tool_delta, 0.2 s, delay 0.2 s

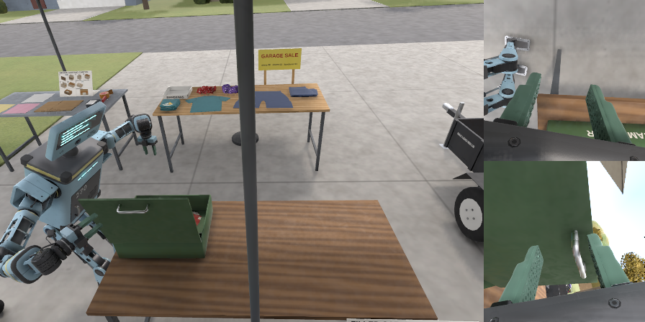R -618 827 836, 52 -6 85, 2 -100 -8, 50. L -643 1005 1624, 0 100 0, 98 0 -21, 51. Base. Camera 1265, -3 56 83, 100 5 0

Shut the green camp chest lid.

R440504540492499502500 L500500500 B500500500
